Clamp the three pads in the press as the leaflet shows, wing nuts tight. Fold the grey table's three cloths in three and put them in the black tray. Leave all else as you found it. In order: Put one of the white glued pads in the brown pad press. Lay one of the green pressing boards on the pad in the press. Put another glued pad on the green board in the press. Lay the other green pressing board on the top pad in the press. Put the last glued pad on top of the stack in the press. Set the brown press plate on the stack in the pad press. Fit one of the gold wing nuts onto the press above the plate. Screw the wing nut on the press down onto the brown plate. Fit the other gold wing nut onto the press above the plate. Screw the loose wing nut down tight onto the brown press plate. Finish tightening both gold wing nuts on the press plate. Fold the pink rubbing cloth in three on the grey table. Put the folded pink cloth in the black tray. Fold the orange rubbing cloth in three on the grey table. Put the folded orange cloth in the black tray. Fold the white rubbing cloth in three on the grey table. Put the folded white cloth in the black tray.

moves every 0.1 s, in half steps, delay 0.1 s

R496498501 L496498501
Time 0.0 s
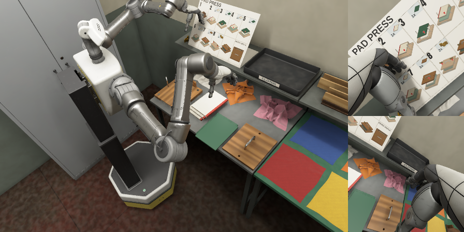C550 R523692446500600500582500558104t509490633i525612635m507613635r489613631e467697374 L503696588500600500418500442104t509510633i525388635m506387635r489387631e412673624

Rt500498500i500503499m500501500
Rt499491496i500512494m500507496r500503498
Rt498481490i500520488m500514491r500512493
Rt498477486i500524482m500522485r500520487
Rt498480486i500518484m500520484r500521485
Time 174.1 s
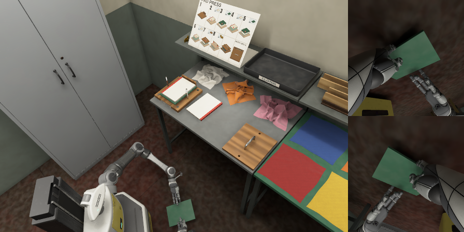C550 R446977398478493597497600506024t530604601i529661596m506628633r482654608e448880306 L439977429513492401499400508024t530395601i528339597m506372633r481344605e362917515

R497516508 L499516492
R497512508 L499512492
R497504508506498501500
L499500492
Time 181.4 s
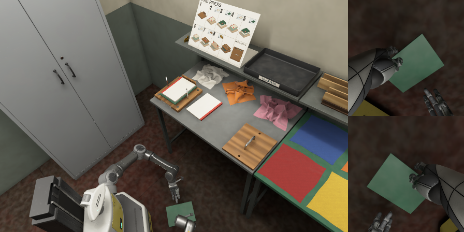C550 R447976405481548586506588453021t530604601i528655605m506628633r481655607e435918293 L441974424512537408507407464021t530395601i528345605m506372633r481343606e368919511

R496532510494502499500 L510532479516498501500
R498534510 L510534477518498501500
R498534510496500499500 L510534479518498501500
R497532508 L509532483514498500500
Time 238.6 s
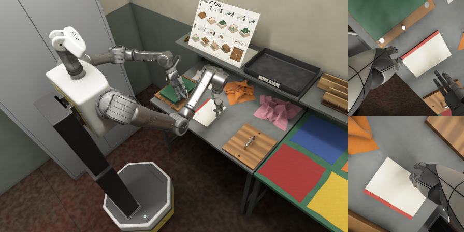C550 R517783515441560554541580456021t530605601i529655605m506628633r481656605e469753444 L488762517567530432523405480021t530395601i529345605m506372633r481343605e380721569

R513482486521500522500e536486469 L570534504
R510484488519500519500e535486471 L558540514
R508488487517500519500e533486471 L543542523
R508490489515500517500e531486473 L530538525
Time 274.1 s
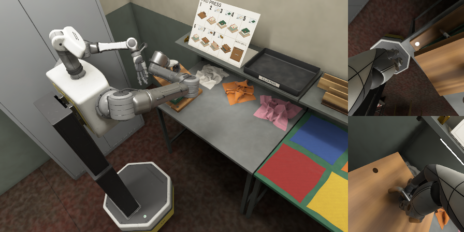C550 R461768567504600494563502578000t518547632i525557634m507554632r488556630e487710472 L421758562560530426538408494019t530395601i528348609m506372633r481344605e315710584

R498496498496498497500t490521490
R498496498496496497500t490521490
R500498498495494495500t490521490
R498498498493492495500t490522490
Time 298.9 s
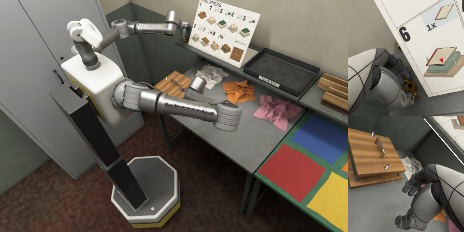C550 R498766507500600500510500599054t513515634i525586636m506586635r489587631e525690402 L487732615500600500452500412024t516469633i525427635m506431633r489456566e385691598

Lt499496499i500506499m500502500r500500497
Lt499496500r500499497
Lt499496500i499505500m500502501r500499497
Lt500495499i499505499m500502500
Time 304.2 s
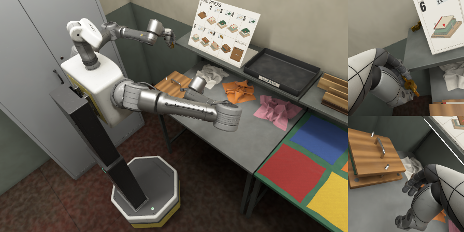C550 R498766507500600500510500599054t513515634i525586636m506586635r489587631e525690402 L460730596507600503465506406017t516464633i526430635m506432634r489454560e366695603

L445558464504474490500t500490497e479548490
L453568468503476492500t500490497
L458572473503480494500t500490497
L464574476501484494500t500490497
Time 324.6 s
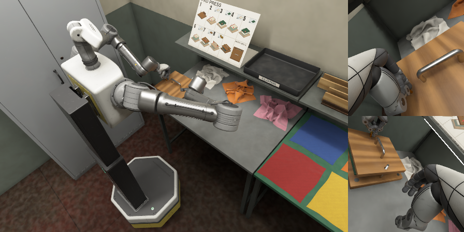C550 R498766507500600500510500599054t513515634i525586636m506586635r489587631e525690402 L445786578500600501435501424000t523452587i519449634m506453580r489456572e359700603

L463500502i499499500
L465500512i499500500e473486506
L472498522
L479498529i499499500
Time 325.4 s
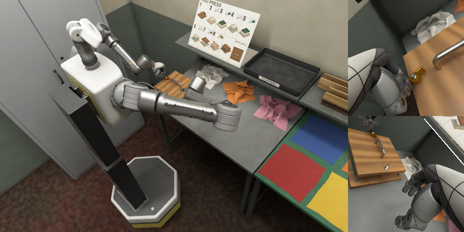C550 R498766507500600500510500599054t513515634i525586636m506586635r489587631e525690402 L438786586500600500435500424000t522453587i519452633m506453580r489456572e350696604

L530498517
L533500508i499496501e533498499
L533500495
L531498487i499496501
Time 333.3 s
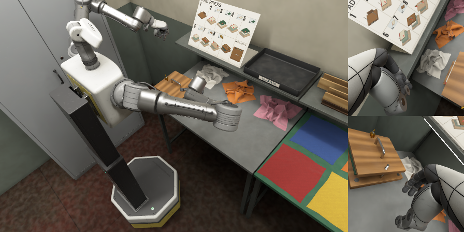C550 R498766507500600500510500599054t513515634i525586636m506586635r489587631e525690402 L451718600496599515403500476000t523452587i519449634m506453580r489456572e343643601

hold
Lt500500504i499494502m500500502
Lt497503523i498477505m499498517
Lt492523543i500458504m499481540
Lt488548542i503451500m499449550
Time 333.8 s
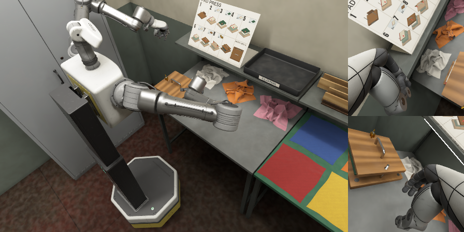C550 R498766507500600500510500599054t513515634i525586636m506586635r489587631e525690402 L451718600496599515403500475001t520456611i517427639m505450600r489456572e343643602

Lt490550523i506467497m501440535
Lt494536503i504480496m501461514
Lt498516497i505490497m502479501
hold
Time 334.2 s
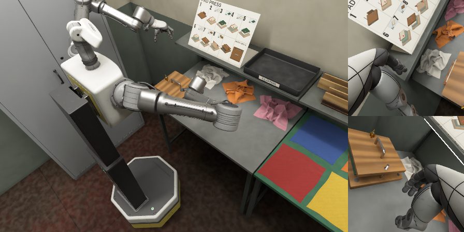C550 R498766507500600500510500599054t513515634i525586636m506586635r489587631e525690402 L451718600496599515403500475098t509508634i523393636m506393636r489456572e343643602

hold
Lm500498500 B505500500
B515500500
B527500500
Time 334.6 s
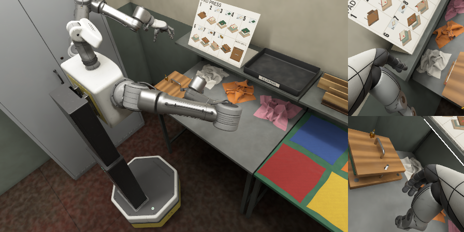C550 R499765508500600500510500599054t513515634i525586636m506586635r489587631e526690404 L451717601496599516403500475104t509510633i525393636m507387635r489456572e345643603

B532500500
B529500500
B519500500
hold
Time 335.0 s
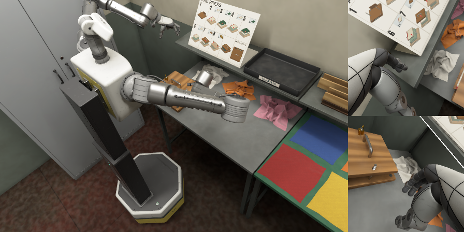C550 R509767518499600499510501599054t513515634i525586636m506586635r489587631e534690412 L462720611495599515403499475104t509510633i525393636m507387635r489456572e353643611

hold
hold
hold
hold
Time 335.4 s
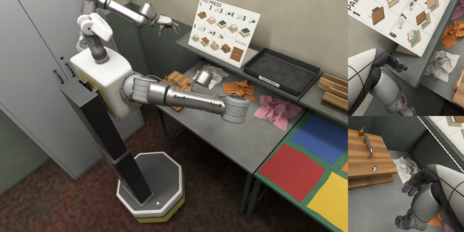C550 R507765516500600500510500599054t513515634i525586636m506586635r489587631e534690411 L459717609497599516403500475104t509510633i525393636m507387635r489456572e352643611

hold
hold
hold
hold
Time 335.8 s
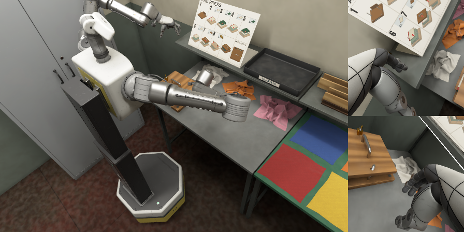C550 R508766517500600500510500599054t513515634i525586636m506586635r489587631e534690412 L461718610496599515403500475104t509510633i525393636m507387635r489456572e353643611

hold
L511500510502508500500t501496501i501497499m500502500
L524502524504516501500t501493501i501500499m500505500
L533500532506524499500t501491501i500503499m500508500
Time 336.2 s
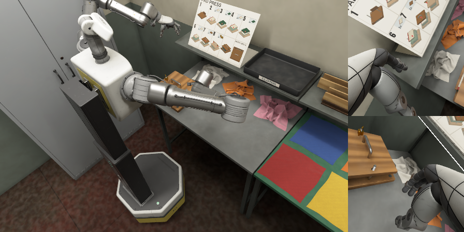C550 R508766517500600500510500599054t513515634i525586636m506586635r489587631e534690412 L463718612497599517402500481098t509506634i526394637m507389635r489456572e354643611

L536500537508528499500t502490500i500506499m500510500
L538498539510530500500t502491500m500511500
L541498543510532500500t501493500i500505499m500505500
L547500546510534500500t500498500m500505500e551492496
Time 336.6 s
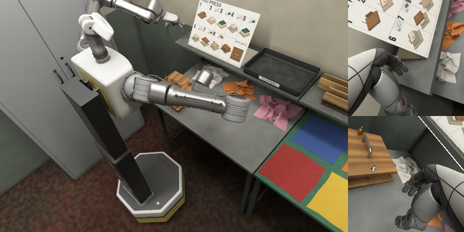C550 R508766517500600500510500599054t513515634i525586636m506586635r489587631e534690412 L471718621500597523400500502078t511495634i525401636m507401635r489456572e361642611

L551502549509532497500t500498500i500504500m500504500e560492494
L552500551509526497500t500498500i500501500m500502500
L554500554506522499500t500487499i500506500m500506499r500500498
L556500554506518499500t500500499i500502500m500501500r500501500
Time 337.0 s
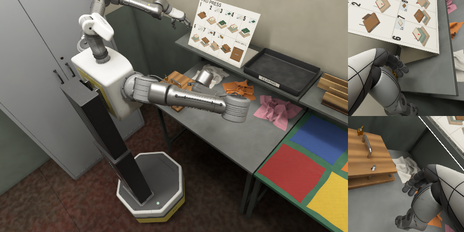C550 R508766517500600500510500599054t513515634i525586636m506586635r489587631e534690412 L483719632506596527402500522069t512490634i525405636m507405635r489456571e373642610

L556500554504516499500t500493500i500505500m500505500r500500499
L556500554504514499500t499506500i500499500m500498500r500500501
L554500552504514499500m500498500
L556504542504512499500
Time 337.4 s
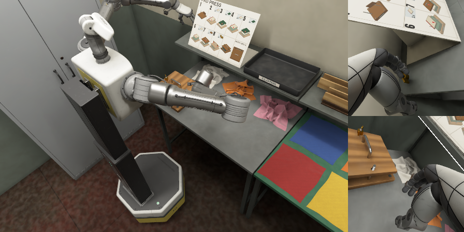C550 R508766517500600500510500599054t513515634i525586636m506586635r489587631e534690411 L495720644510596528406500533068t512490634i525407636m507406635r489457571e386653610

L556506532502510498500i500499500e585546478
L552508515502506498500e583538475
L548510502
L539512494
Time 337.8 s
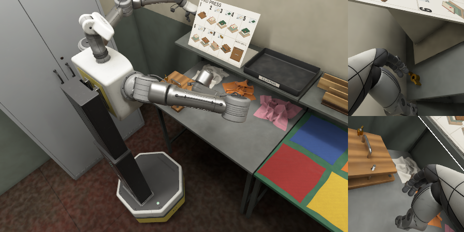C550 R508766517500600500510500599054t513515634i525586636m506586635r489587631e534690411 L507722648511595528407500538071t512492634i525406636m507405635r489457571e401660606

L532508491
L524506492
L517506493
hold
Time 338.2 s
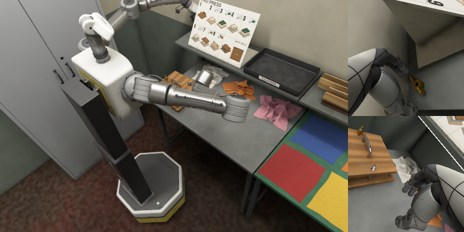C550 R508766517500600500510500599054t513515634i525586636m506586635r489587631e534690411 L513724647511595528407500537071t512492634i525406636m507405635r489457571e407663603

L501500496
hold
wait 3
L494496499
hold
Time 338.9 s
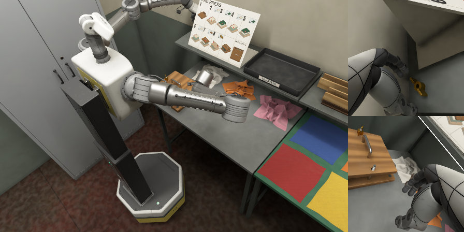C550 R508766517500600500510500599054t513515634i525586636m506586635r489587631e534690411 L514724647511595529407500537071t512492634i525406636m507405635r489457571e409664603

L494496499
L494496499
hold
hold
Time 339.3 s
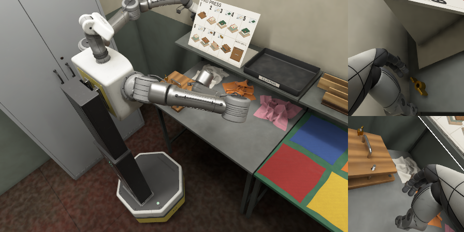C550 R508766517500600500510500599054t513515634i525586636m506586635r489587631e534690411 L514724647512595529407500537071t512492634i525406636m507405635r489457571e409664603

L496506497t500498500i500503500m500503500
L497514495t500493500r500500499
L497520495500502500500t500498500i500501500m500501500r501500500
L496520497t500496500i500501500m500502500r501500500
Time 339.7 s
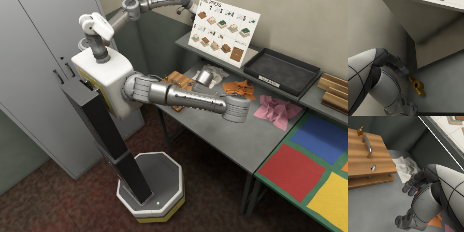C550 R508766517500600500510500599054t513515634i525586636m506586635r489587631e534690411 L514726647511595528407500537065t512489634i525408636m507408635r489457571e409665603

L496518497t500502500m500501500r500500501
L497518495r499500500
L497516495
L496514497
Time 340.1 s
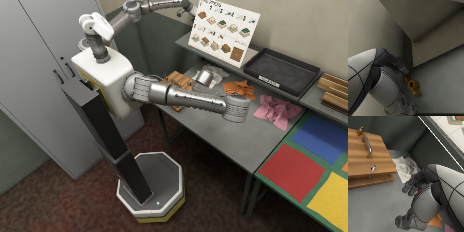C550 R508766517500600500510500599054t513515634i525586636m506586635r489587631e534690411 L514731647512595528408500538065t512490634i525409636m507408635r489457571e410668602

L496510497
L496508497
hold
hold
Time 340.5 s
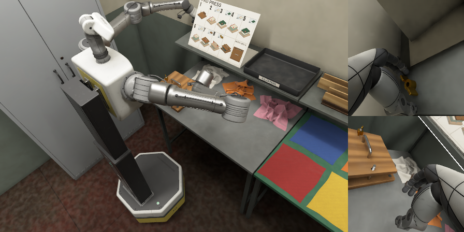C550 R508766517500600500510500599054t513515634i525586636m506586635r489587631e534690411 L514733647512595528408500538065t512490634i525409636m507408635r489457571e410669602

Li500499500
hold
Lt500498500i500501500m500502500
Lt501495500i500505500m500505500
Lt501492500i500509500m500508500
Lt502490500i500511500m500510500
Lt502489500i500512500m500511500
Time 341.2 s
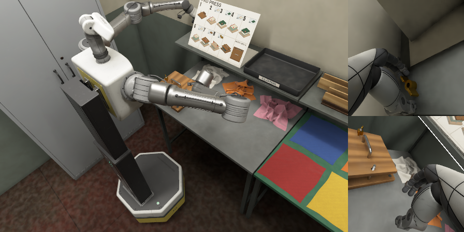C550 R508766517500600500510500599054t513515634i525586636m506586635r489587631e534690411 L514733647512595528408500538050t513482634i525416636m507416635r489457571e410669602

Lt502490500i500511500m500512500
Lt501491500i500511500m500512500
Lt501491501i500511500m500512500
Lt500500499i500501499m500501499
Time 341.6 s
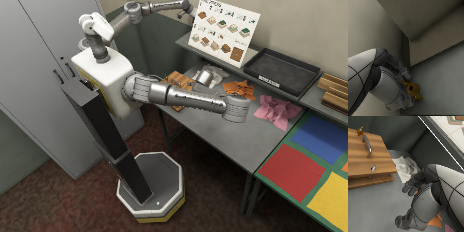C550 R508766517500600500510500599054t513515634i525586636m506586635r489587631e534690411 L514733647512595528408500538025t515471634i525429636m507430636r489457571e410669602

Lt500498499i500500499m500499499r500500499
Lt501488497i499508498m500506498r500500497
Lt501485497m500510498
Lt501488497r500500497
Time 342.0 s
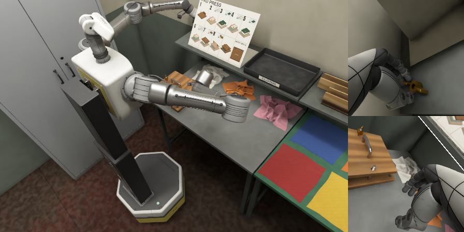C550 R508766517500600500510500599054t513515634i525586636m506586635r489587631e534690411 L514733647512595528408500538010t517462632i525436634m507436634r489456569e410670602

Lt499498500i500502500m500502500r500500497
Lt499503501r500500497
Lt499503501r500499497
Lt499502501r500499497
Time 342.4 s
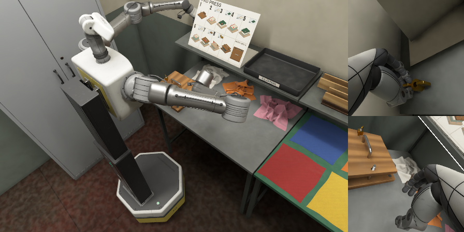C550 R508766517500600500510500599054t513515634i525586636m506586635r489587631e534690411 L514733647512595528408500538006t517461632i525438634m507438634r489456566e410669602

Lt499500500i500501500
Lt499504502i501498501m500498502r500501507
Lt499503501i501497501
Lt500497500i500499500m500501500r500500506
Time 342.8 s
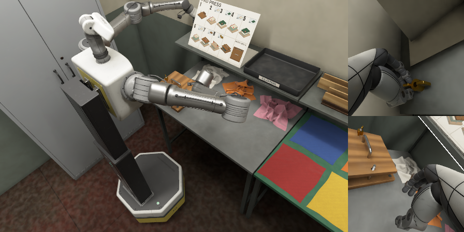C550 R508766517500600500510500599054t513515634i525586636m506586635r489587631e534690411 L514733647512595528408500538011t516464634i525437635m507437635r489457569e410669602

Lt501490497i499504499m500504498r500499498
Lt501490497
Lt499501500i500497500m500496500r500500498
Lt497515502i501487501m500486501r500501502
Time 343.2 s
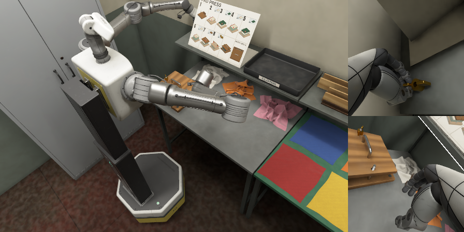C550 R508766517500600500510500599054t513515634i525586636m506586635r489587631e534690411 L514733647512595528408500538003t517458632i525438635m507439634r489456568e410669602

Lt496521502m500481502r500501504
Li501485501m500485501
Li500488500
Li500490500
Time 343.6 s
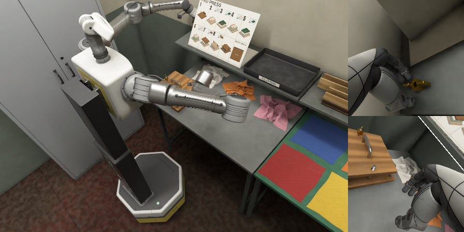C550 R508766517500600500510500599054t513515634i525586636m506586635r489587631e534690411 L514733647512595528408500538041t514478634i526421635m507420635r489457572e410669602

Li500494500
Li500499500
Li500501500
Li500502500
hold
Li500502500
hold
L492498497i500502500
L491498494500502500500
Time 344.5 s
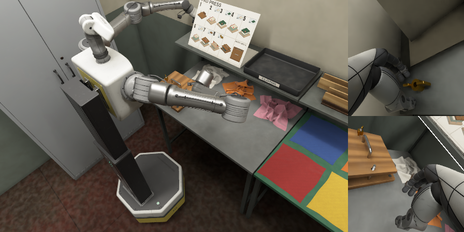C550 R508766517500600500510500599054t513515634i525586636m506586635r489587631e534690411 L514733647512595528408500538044t514479634i525419635m507419635r489457572e410669602

L487498492498504502500
L486498489496506501500
L484500487496506501500
L486500489498506502500i501500500
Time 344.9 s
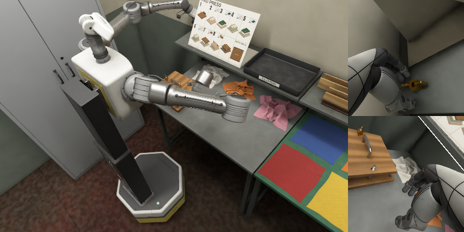C550 R508766517500600500510500599054t513515634i525586636m506586635r489587631e534690411 L513733646512596527409500540043t514479634i525420635m507419635r489457572e409669603

L484498489498506502500
L486500489498506502500
L485500491498506502500i500499500
L487500492
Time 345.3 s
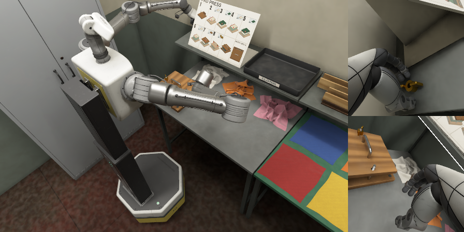C550 R508766517500600500510500599054t513515634i525586636m506586635r489587631e534690411 L510733643512596524411500545043t514479634i526420635m507419635r489457572e406669605

L489500492498502500500
L493500495498502500500
hold
hold
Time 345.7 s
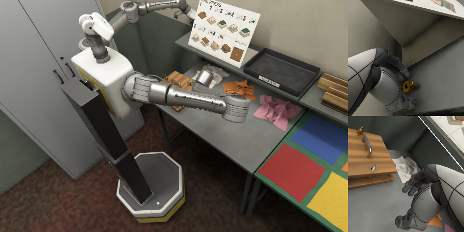C550 R508766517500600500510500599054t513515634i525586636m506586635r489587631e534690411 L509733642512597523411500546044t514479634i525419635m507419635r489457572e405670605

Lt500497500i500502500m500503500
Lt501494500i500505500m500506500
Lt502491500i500508500m500509500
Lt502489500i500511500m500510500
